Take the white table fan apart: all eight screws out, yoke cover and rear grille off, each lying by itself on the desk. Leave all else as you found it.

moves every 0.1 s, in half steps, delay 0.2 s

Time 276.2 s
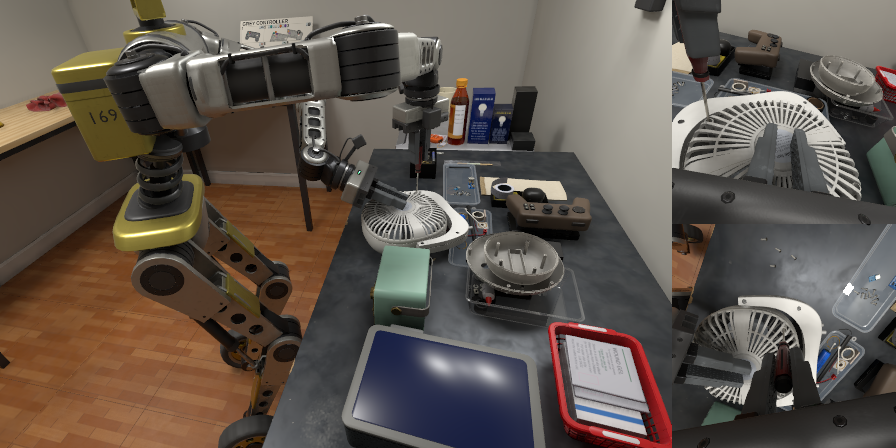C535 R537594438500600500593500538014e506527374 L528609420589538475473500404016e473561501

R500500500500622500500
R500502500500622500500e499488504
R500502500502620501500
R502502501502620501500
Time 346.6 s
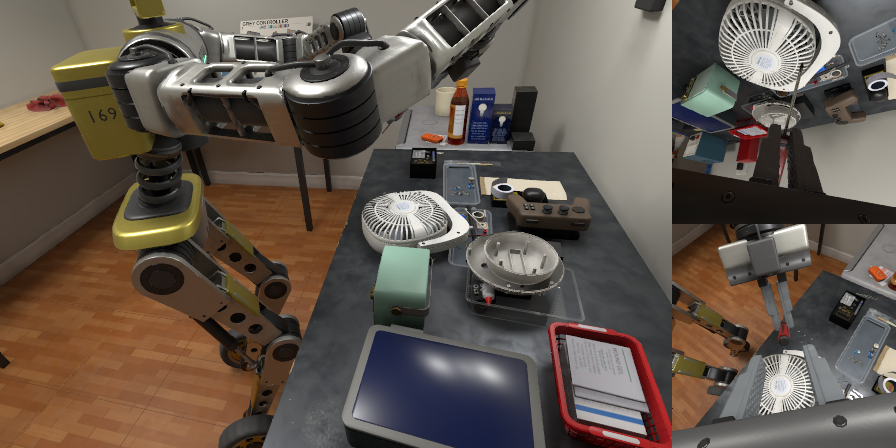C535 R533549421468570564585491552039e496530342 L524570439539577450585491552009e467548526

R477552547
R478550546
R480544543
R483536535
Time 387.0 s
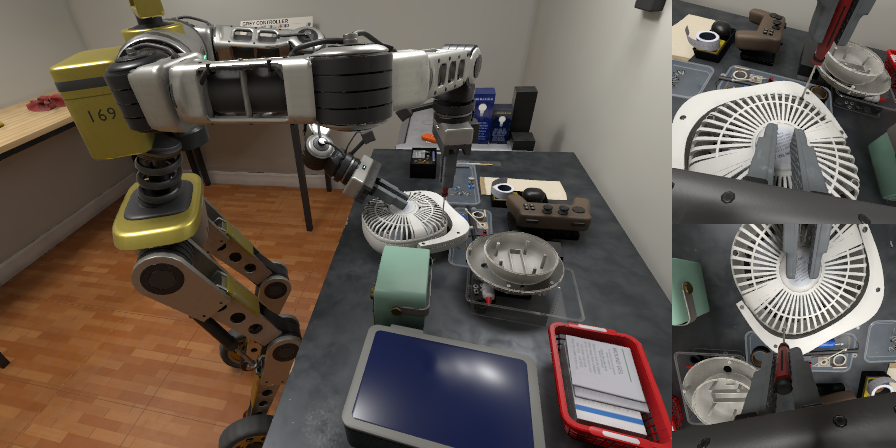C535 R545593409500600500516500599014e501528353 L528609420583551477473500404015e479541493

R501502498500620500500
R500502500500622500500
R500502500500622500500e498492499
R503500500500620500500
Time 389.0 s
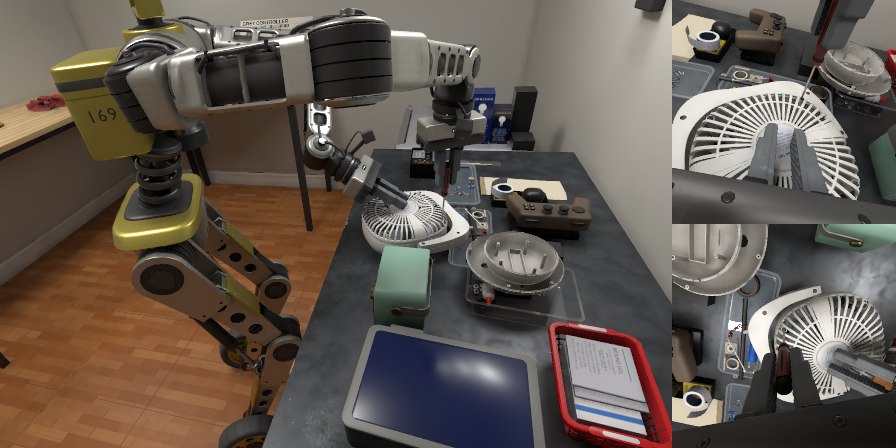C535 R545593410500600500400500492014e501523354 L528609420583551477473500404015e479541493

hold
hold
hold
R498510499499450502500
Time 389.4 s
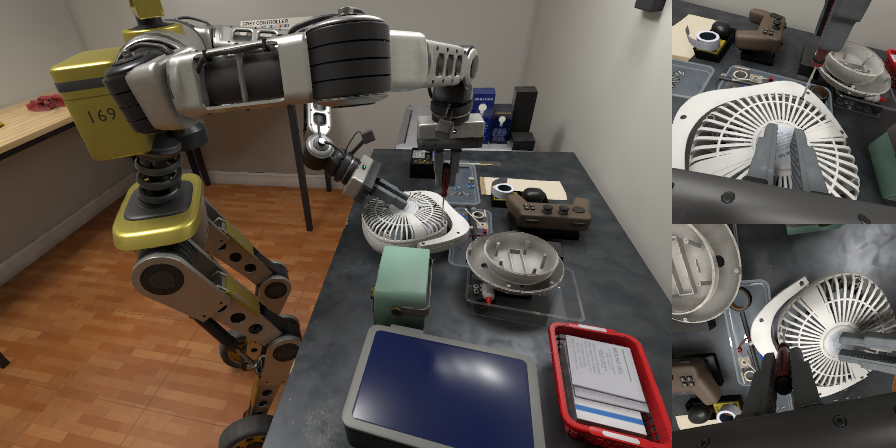C535 R545593409501600500401501513014e501523354 L528609420583551477473500404015e479541493

R498510499499400502500
R497510498499378502500
R497510498499376502500e500504497
R500510497499376502500e502504501
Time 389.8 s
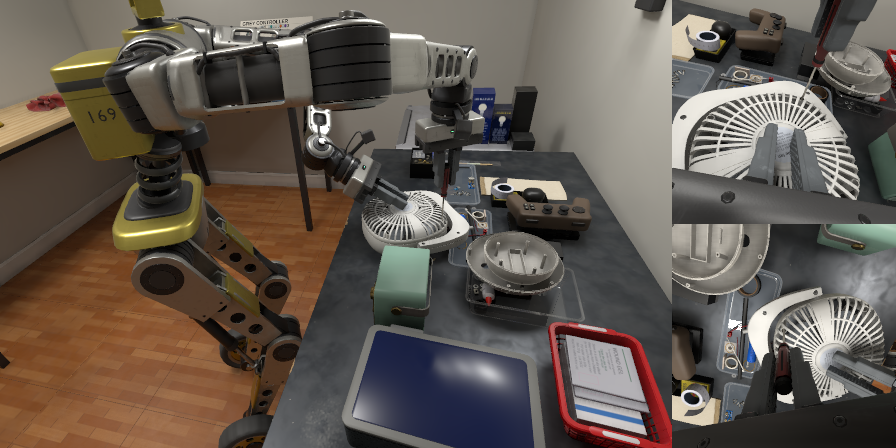C535 R545593409501600500405501468014e501523354 L528609420583551477473500404015e479541493

R500510497498376503500e502508501
R500510497498376503500e502510501
R500510497499376502500e500508497
R500508497499376502500e500508497
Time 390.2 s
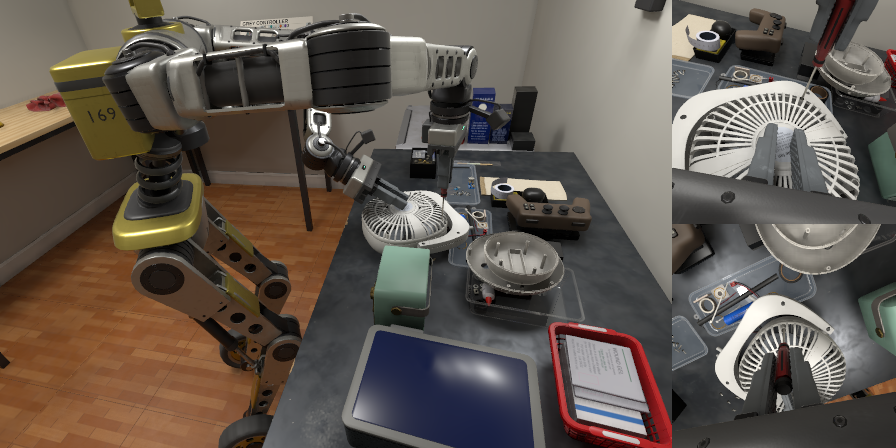C535 R544593409501600500466500406014e501524353 L528609420583551477473500404015e479541493

R501506498499392502500e502508501
R502502501499474502500
R503500502500564503500
R503498502500610503500
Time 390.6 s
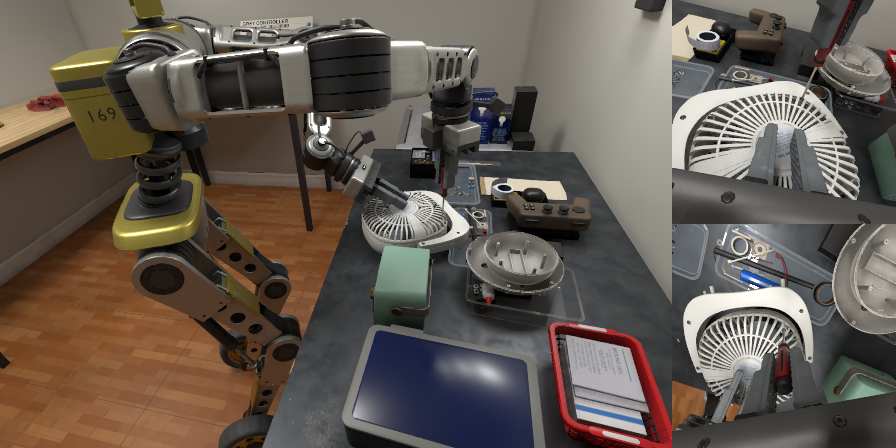C535 R545593409501600500540500408014e501525353 L528609420583551476473500404015e479541493

R502500501500620500500e499488502
R502500501500622500500
R502500501500622500500
R503502500500622500500
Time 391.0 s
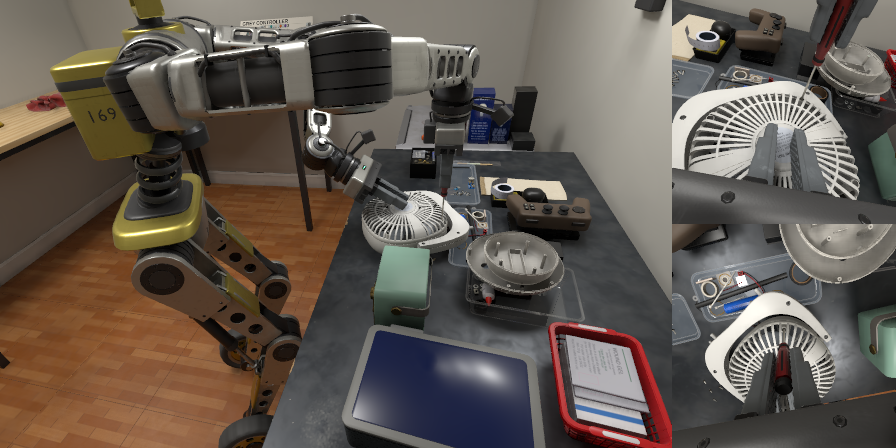C535 R545593409500600500464500407014e501524354 L528609420583551477473500404015e479541493

R503502500500620500500
R503504500502620501500
R502506501502614501500
R500508497500572500500e498494499
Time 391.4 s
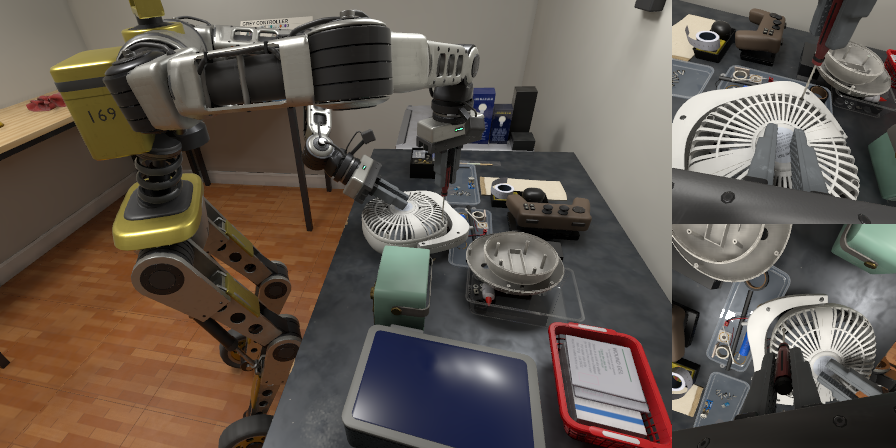C535 R545593409500600500405500470014e501523354 L528609420583551477473500404015e479541493

R497512498500526500500e500496500
hold
hold
hold
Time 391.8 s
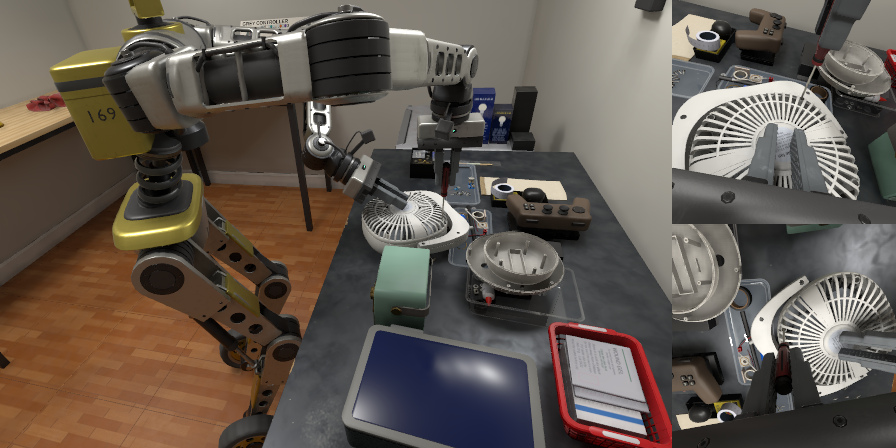C535 R545593409501600500401501513014e501522354 L528609420583551477473500404015e479541493

R501506498
R503500500
hold
R503502500499492502500
R500506497499452502500
R497510498500410500500
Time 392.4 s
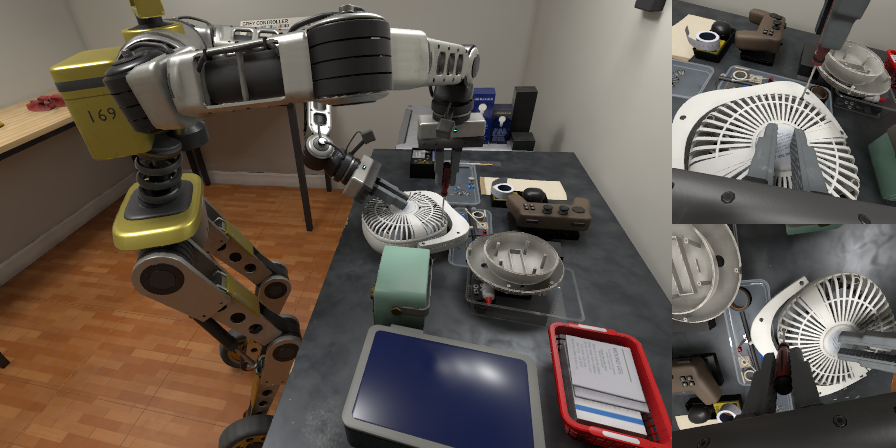C535 R545593409500600500401500513014e501522354 L528609420583551476473500404015e479541493

R497510498500390500500
R497510498499394502500
R498510499499432502500
R498510499499474502500
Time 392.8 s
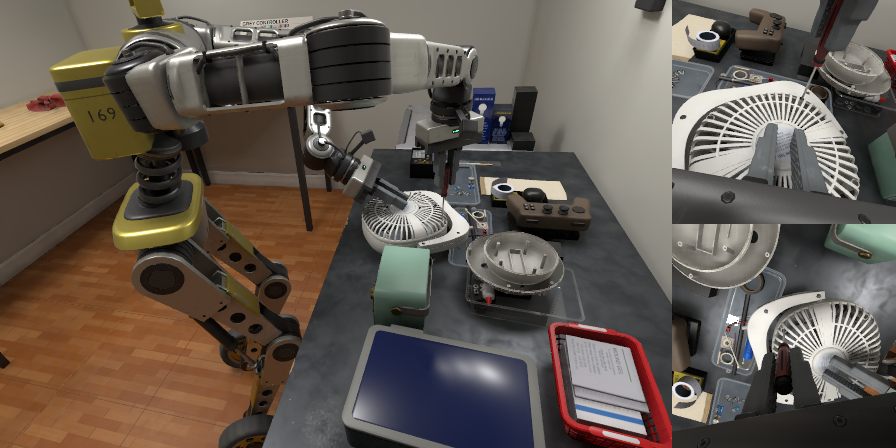C535 R545593409501600500408501460014e501523353 L528609420583551477473500404015e479541493

R498510499500494503500
hold
hold
R498510499498456503500
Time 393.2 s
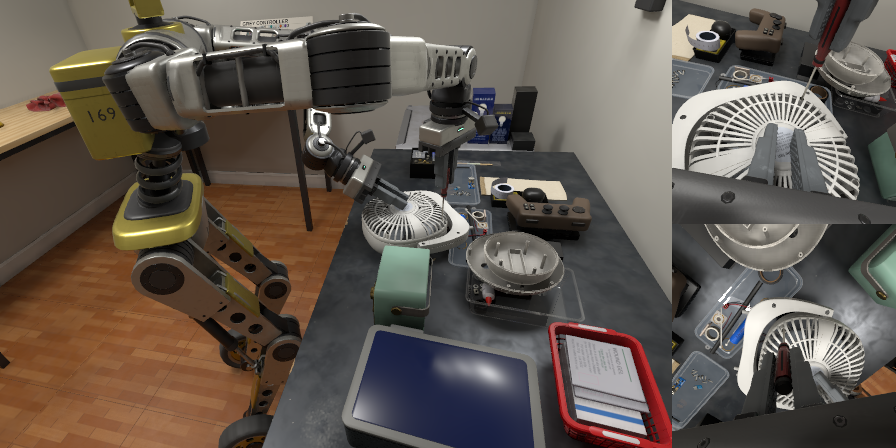C535 R544593409501600500425501434014e501524353 L528609420583551477473500404015e479541492

R498510499498410503500e502504504
R500512497499390502500e500502500
R498512496500388503500
R500510497499388502500
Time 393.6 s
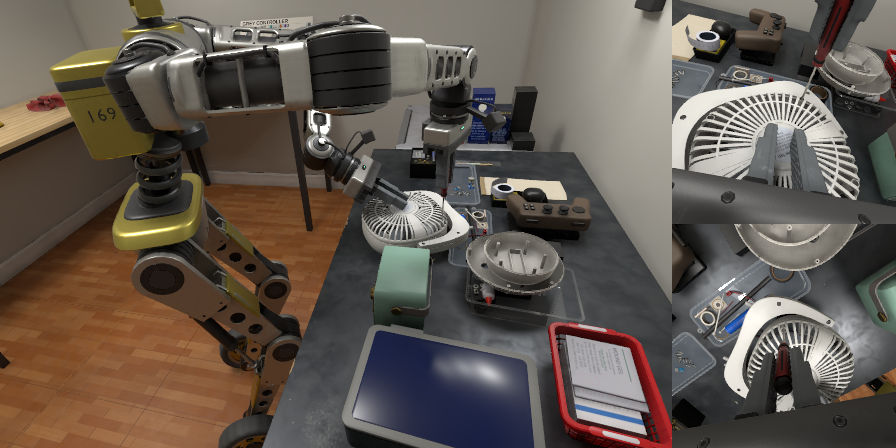C535 R544593409501600500449501414014e501524353 L528609420583551476473500404015e479541493

R498510499498388503500
R498510499498388503500
R500512497499388502500
R498512496499388502500
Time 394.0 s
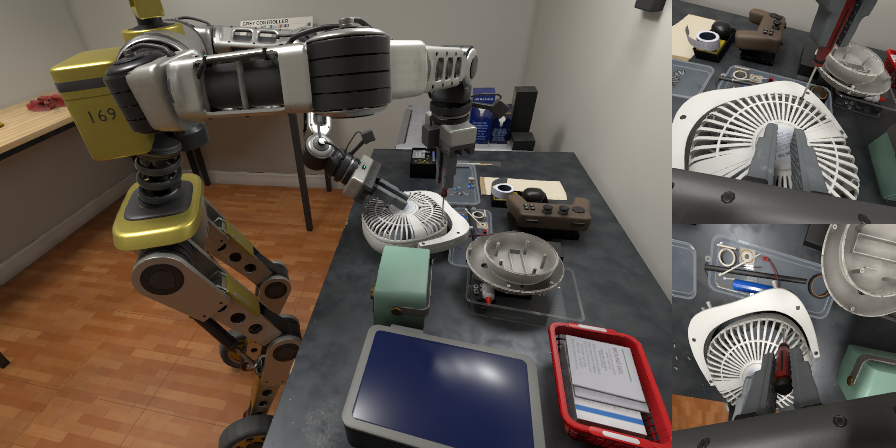C535 R545593409501600500529500404014e501525353 L528609420583551477473500404015e479541493

R500510497499388502500e500500500
R500512497498388503500
R500512497498388503500
R500512497498388503500
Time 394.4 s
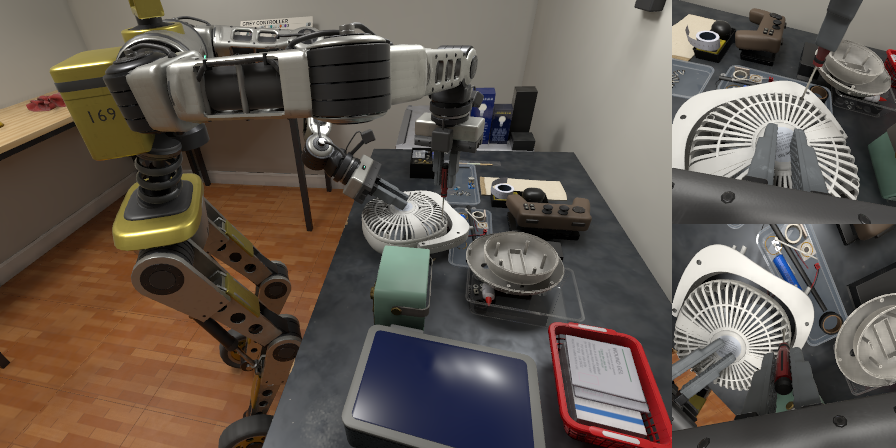C535 R544593409502600501590499456014e501526352 L528609420583551477473500404015e479541493

R500512497499388502500
R500510497499388502500
R498510499499388502500
R500510500498390503500
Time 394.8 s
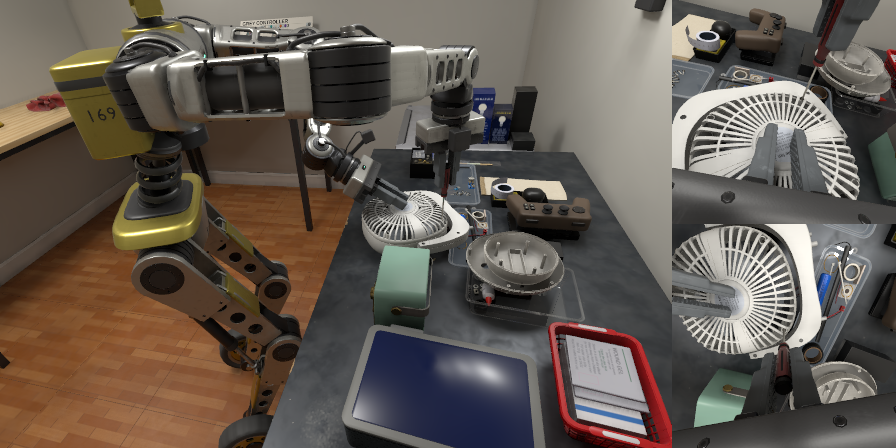C535 R545593409501600501593499536014e501527352 L528609420583551477473500404015e479541492

R501510498498390503500e500502503
R500510497499388502500e500500500
R498510499499388502500e500504500
R500510500499388502500e502504504
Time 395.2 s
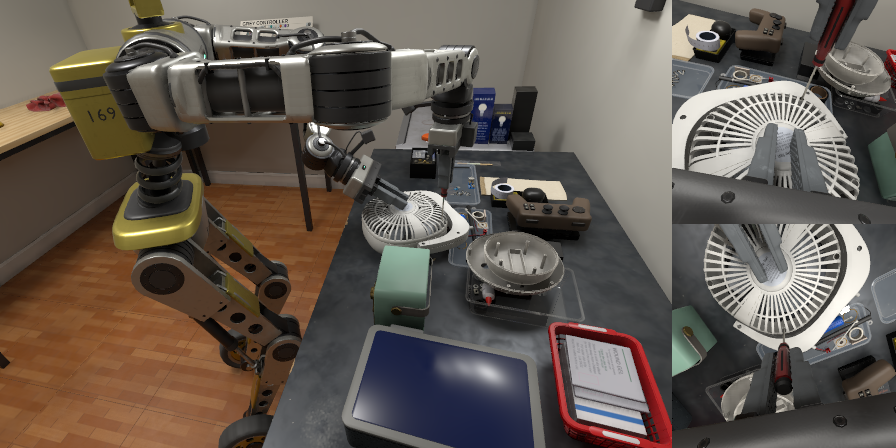C535 R545593409501600500537499593014e501528352 L528609420583551476473500404015e479541492

R500510500498396503500
R498510499499434502500
R498510499499476502500
hold
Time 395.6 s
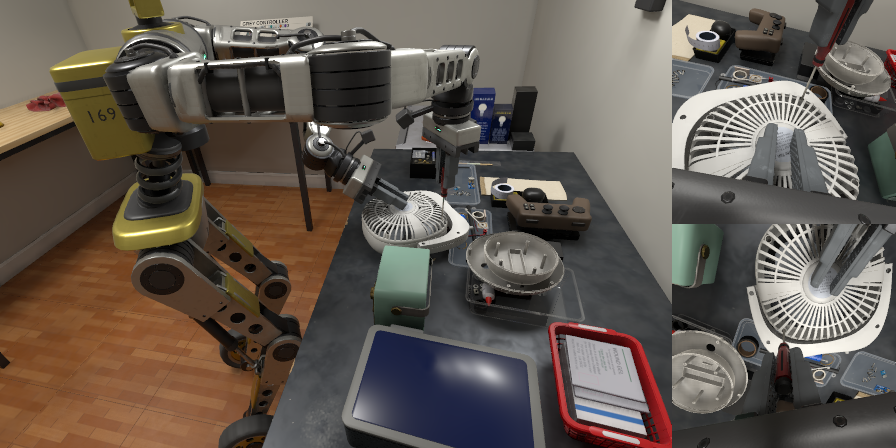C535 R545593409501600500459500591014e501528352 L528609420583551476473500404015e479541492

hold
R501490498 L498494506501500506503
R501468498 L495472514
R502442504500502500500 L492466544
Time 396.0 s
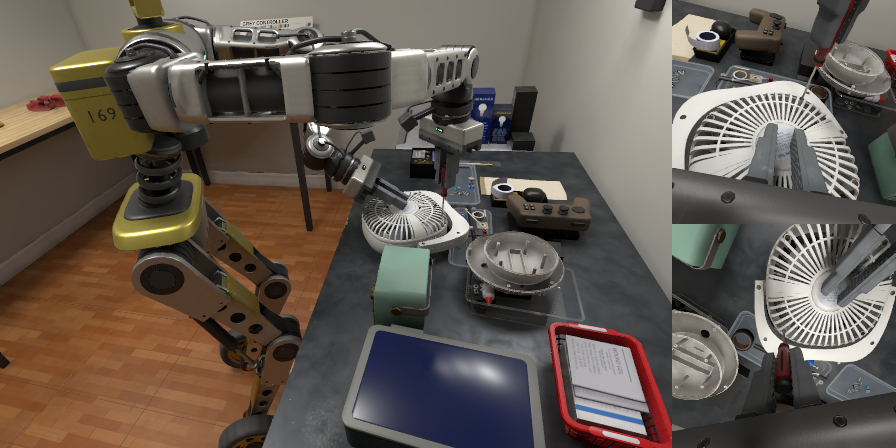C535 R545593409501600500449500586014e501528352 L528609420583551477473500404015e479541493

R497434508500508500500 L482480577e492466567
R489454522500532500500 L479494597
R481478538500558500500 L477500603
R472494554500582500500 L477504603
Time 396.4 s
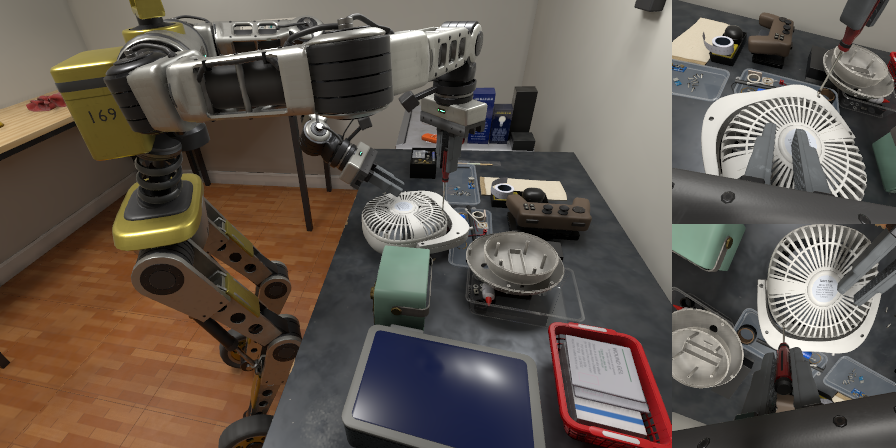C535 R545583410500600500452500587014e501524352 L525604429582553477473500404018e478535502

R466500565500596500500 L477508600e456510597
R465502569500604500500e512486544 L483530585e452542589
R464500571502608501500e509482547 L490554566e454562563
R464500571502610501500 L499574537e466578532
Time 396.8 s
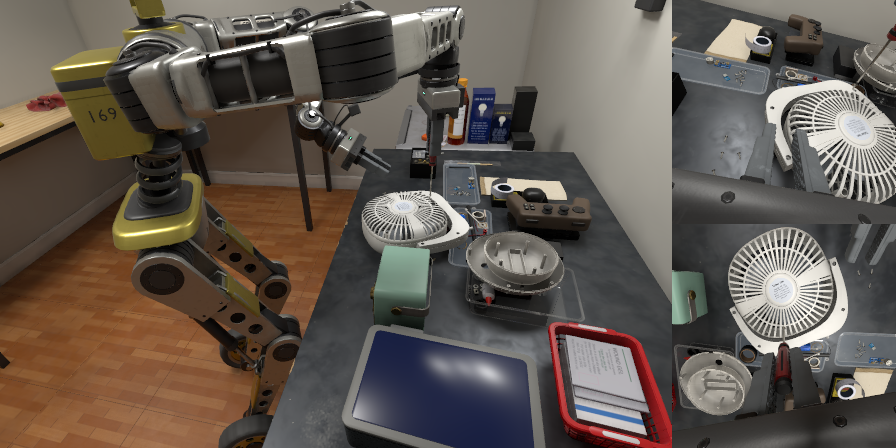C535 R539580420500600500505500600014e503522358 L521605451582553477473500404018e471533522

R464502568500608500500 L505584514e477582507
R465500569500608500500 L507582500e488570489
R464500571500608500500 L507568498
R464502571500608500500 L504540498
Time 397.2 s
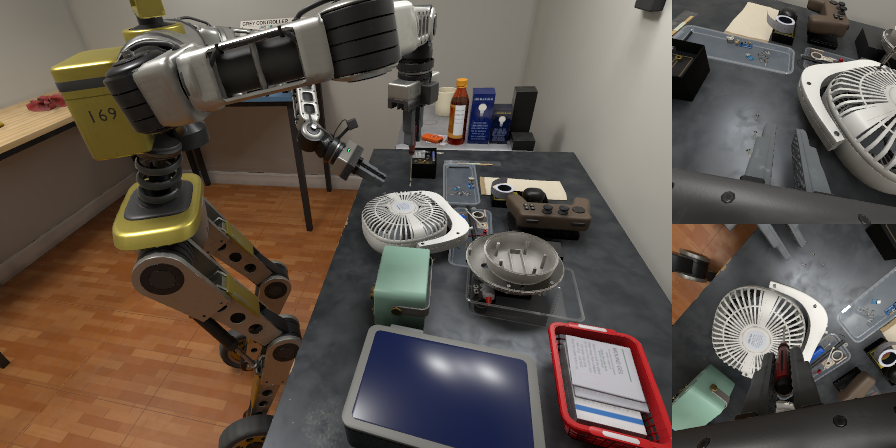C535 R532580435500600500575500566014e505518369 L520619460582553477473500404018e464548531

R464502568501608498500 L500514500
R466502562501598498500
R472506554502584501500
R480530540502562501500
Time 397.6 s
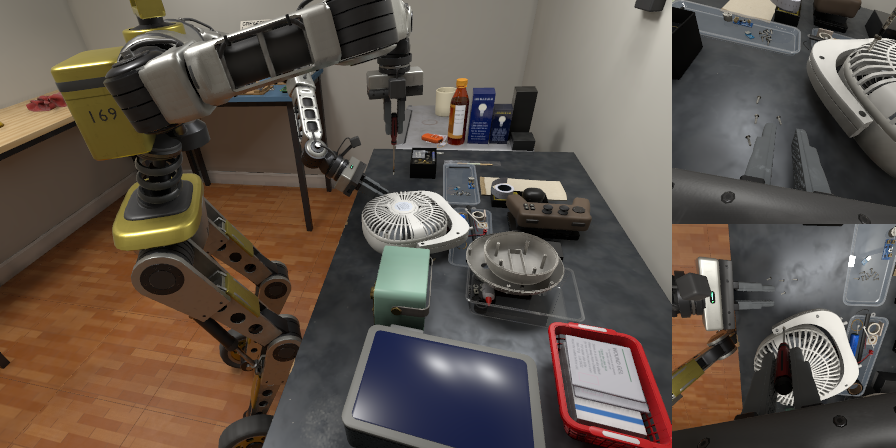C535 R524580451500600499600500493014e505516382 L521629460582553477473500404018e463556528

R486558525500542500500
R494580511500522500500
R499588504
R500578500
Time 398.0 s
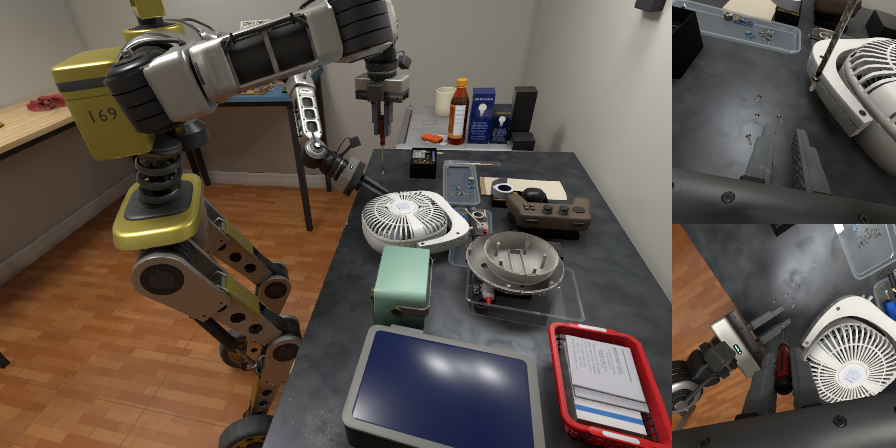C535 R519587460500600500585500447014e505518390 L521629460582553477473500404018e463556528

R500558500e501526508
R501530498e499506504
R500510500 L500500500500500500482
L500500500
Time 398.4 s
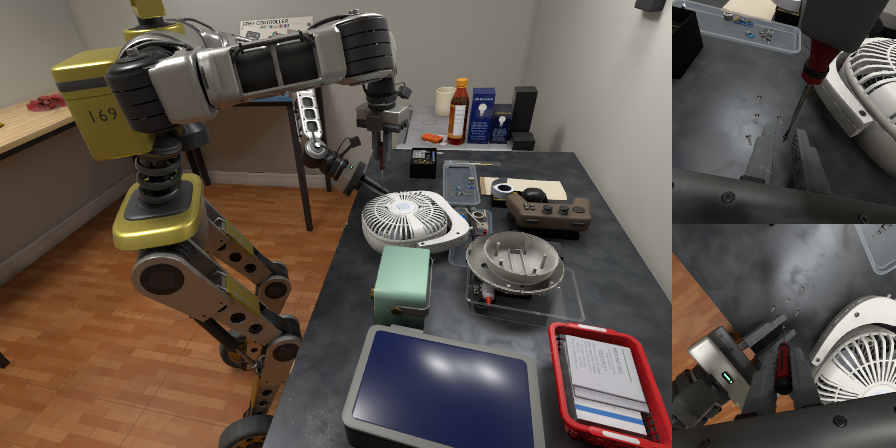C535 R519603460500600500583500445014e505527393 L521628460582553477473500404018e463555528

hold
hold
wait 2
R500468500
R500434500
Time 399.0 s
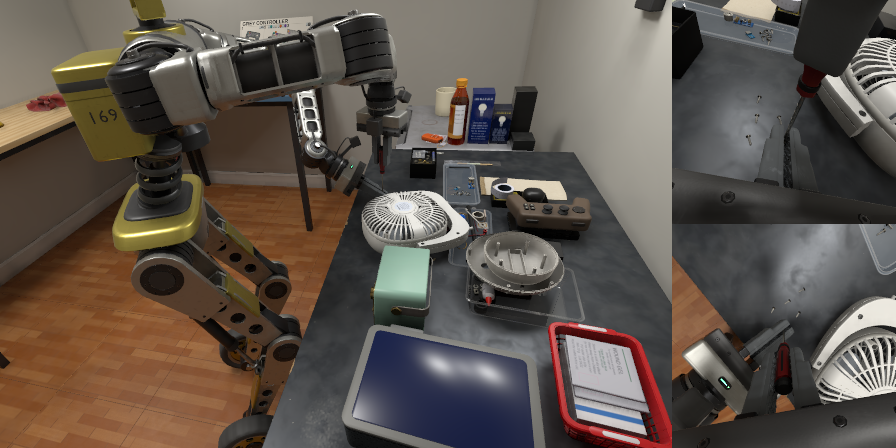C535 R519604460500600500583500445014e505527393 L521628460582553477473500404004e463556528

R501410498
R501408496500506500500 L500500500500500503500
R506428492500526500500 L500502500505500516500
R511458486500548500500 L500502500508500529500
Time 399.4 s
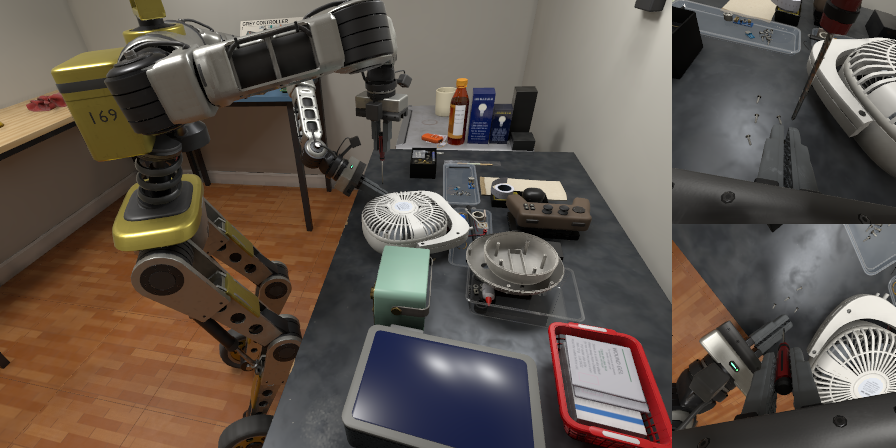C535 R519592460500600500583500445014e505520391 L521628460582553477473500404004e463556528

R519484479500572500500 L500504500511500541500
R522496474499590502500 L500506500514500548500e533434470
R526500469499598502500 L500506500514500548500e528442466
R526500469500602500500 L497504500512498544500e524456465
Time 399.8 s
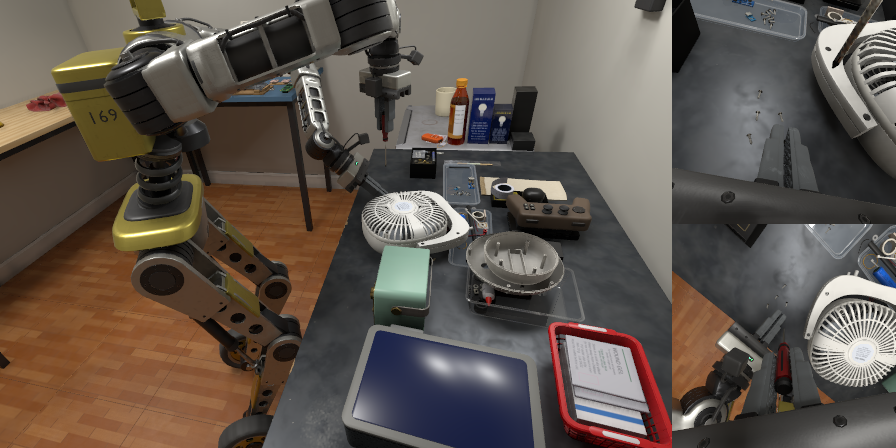C535 R521582457500600500560500420014e504514388 L521629460570569480473500404004e468547525

R526502469500604500500 L497502500509498532500e513474480
R526500469500604500500 L496500499504500521512
R527500471500604500500
R527500471500604500500 L500500500500500503500
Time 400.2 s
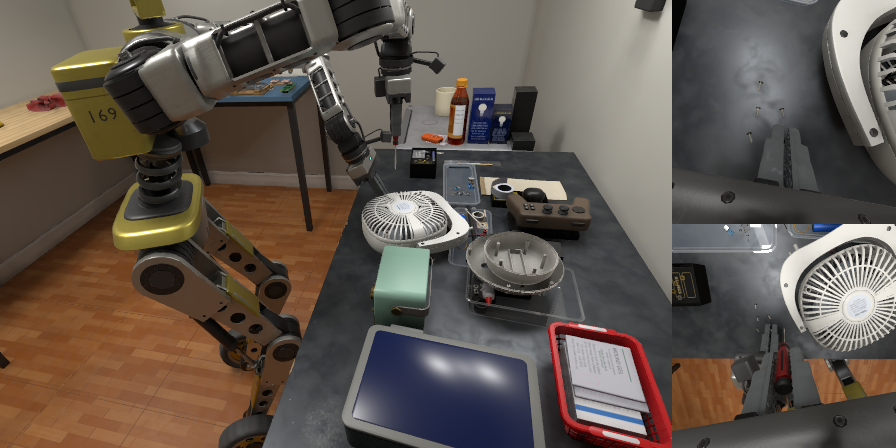C535 R527582450500600500490500401014e504512384 L521630460546588487473500404004e472537519

R526500469500604500500
R526500469500602500500 L500496500
R523500473500592500500 L500472500497500490500
R519502479500578500500 L500446500494500478500
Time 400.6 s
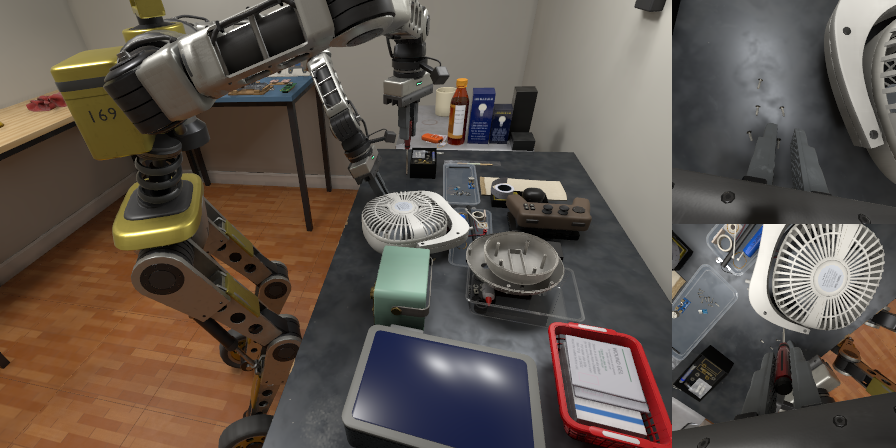C535 R532582444500600500423500436014e503510380 L521630460542590488473500404016e473536518

R511518486500554500500 L502434501491498463500
R507530490500530500500 L504430498488498453500
R504526495499512502500 L505430486487498448500
L507432468487498448500
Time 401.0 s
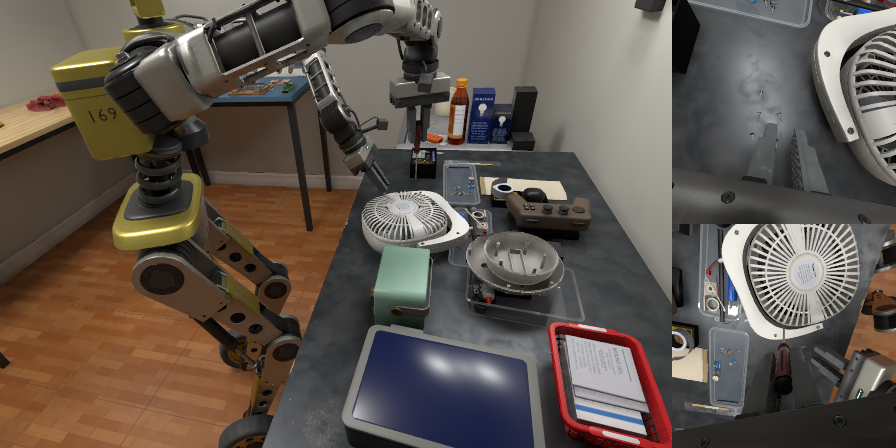C535 R536583439500600501401500488014e503509378 L521620460555582485473500404016e470535525

L510452437489500459500
L515474411492500471500
L517490398495500481500
L517494395495500486500
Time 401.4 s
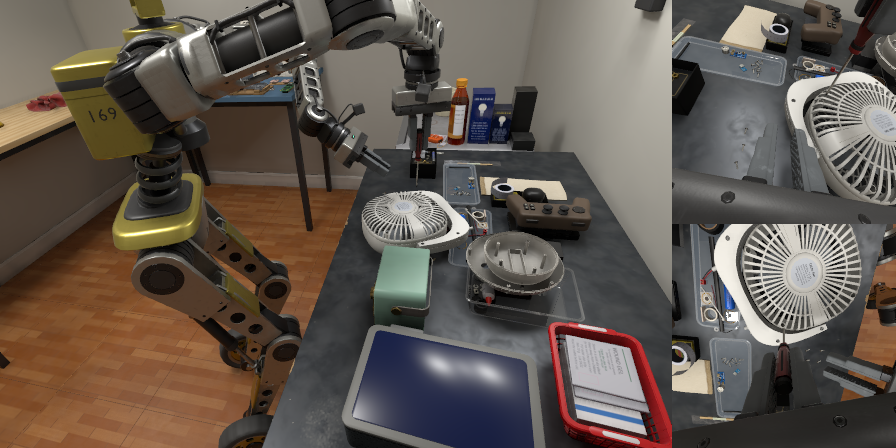C535 R537586439500600500400500493014e504511378 L522607453580556479474500403016e467543528

L516496396497500488500
L514500402497500488500
L510514427497500490500
L505524456498500493500
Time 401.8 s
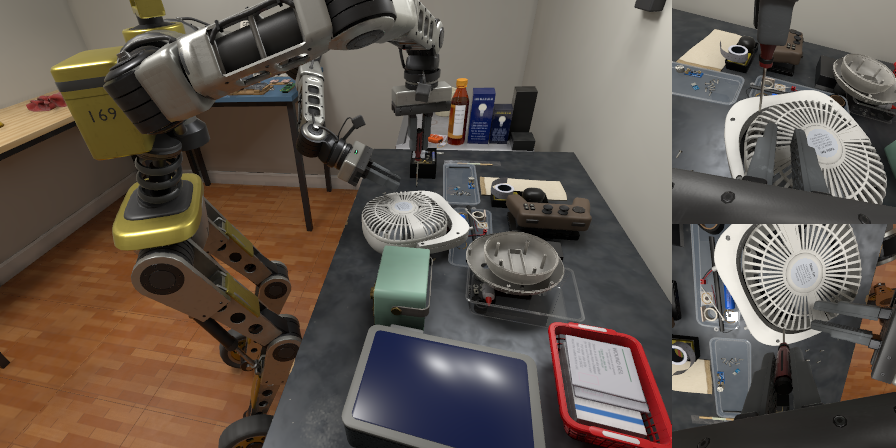C535 R537586439500600500400500493014e504511378 L526605431586545477474500403016e473552509

L503530482
L501528496
hold
L496518502
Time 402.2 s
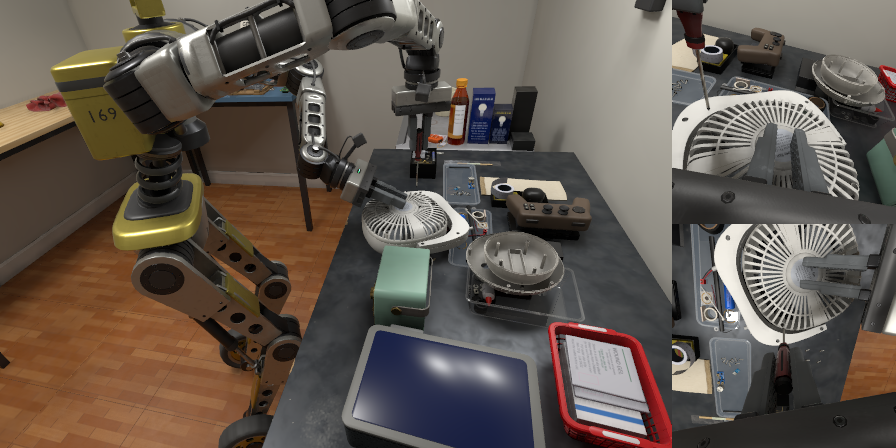C535 R537586439500600500400500493014e504511378 L527608420588541477475500403016e474558498

hold
hold
R506516499
R506532499
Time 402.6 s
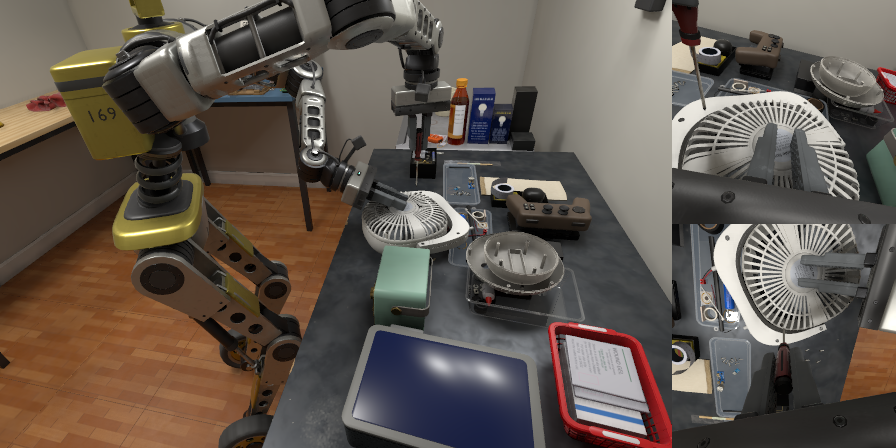C535 R537586439500600500400500493014e504511378 L528609419589538476474500403016e473559498

R506532499
R503520500
R503510500
hold
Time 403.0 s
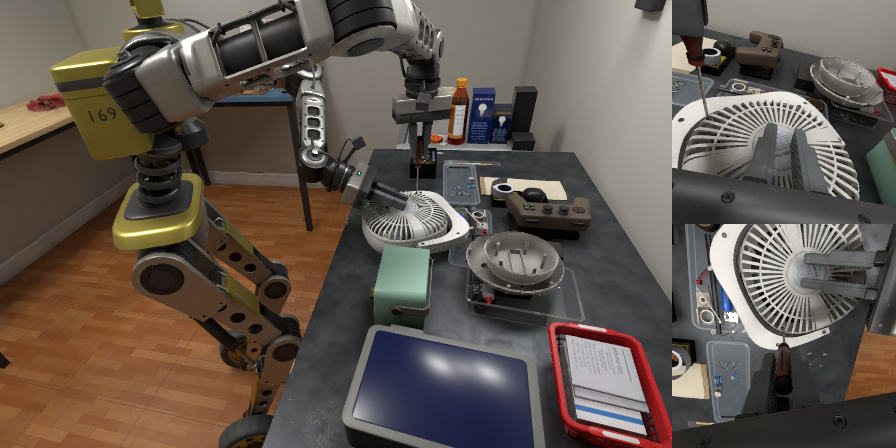C535 R537591438499600500400499493014e504513379 L528609419589538476474500403016e473559498

R503504500
R500506500
R498510499
R498510499
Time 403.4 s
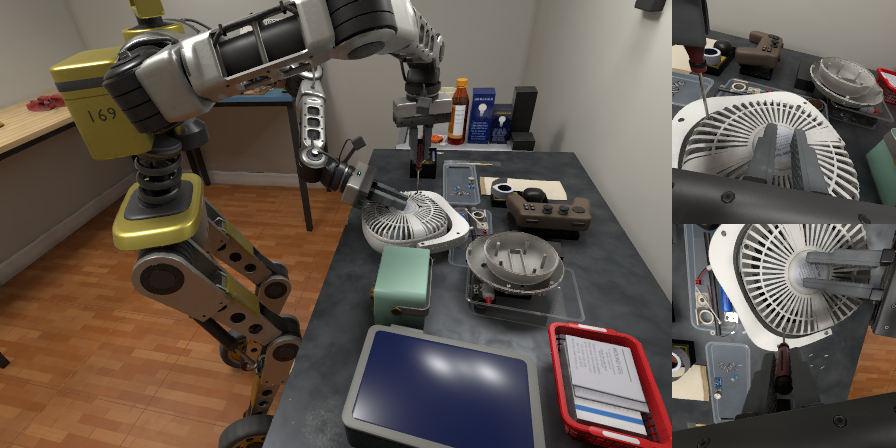C535 R537593438500600500400500493014e505514379 L528609419589538476474500403016e473559498

R498510499500500500500
hold
hold
R498510499499452502500e500502500
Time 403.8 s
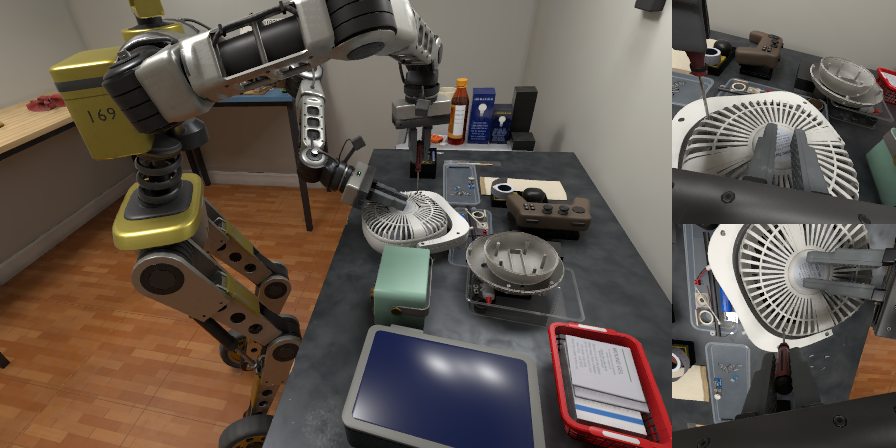C535 R537593438501600500400501493014e505514379 L527609419589538476474500403016e473559498

R498510499499402502500
R497510498499380502500
R497510498500378503500
R500510497500378503500
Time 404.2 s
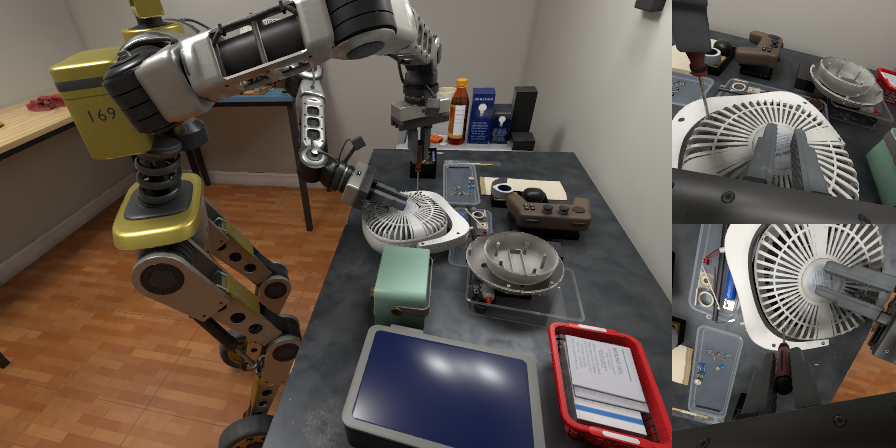C535 R537593438501600500408501460014e505515378 L528609419589538476474500403016e473559498

R500510497499378502500
R498510499499378502500
R500510497499378502500
R500510497499378502500e502514497
